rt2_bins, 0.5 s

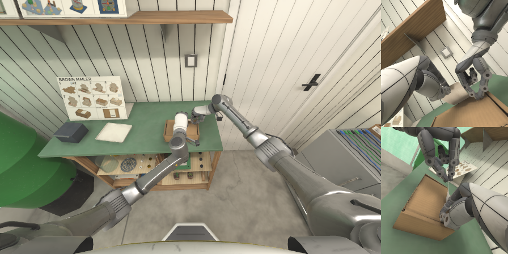R 720 -26 83, 5 26 -96, 18 95 27, 0, tips 18 47 129, 19 58 134, 7 49 67, -11 47 60. L 683 35 156, 77 0 -64, -64 1 -77, 0, tips 17 -43 133, 18 -54 135, 7 -49 68, -11 -47 60. Base. Head 0 48. Camera 134 0 695, 67 0 -74, 0 -100 0

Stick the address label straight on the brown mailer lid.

0 128 121 140 124 128 128 255 126 118 132 126 136 131 128 127 135 128 126 135 128 128 128 128 128 128 255 128 128 128 128 128 128 128 128 128 128 128 128 128 128 128 128 128
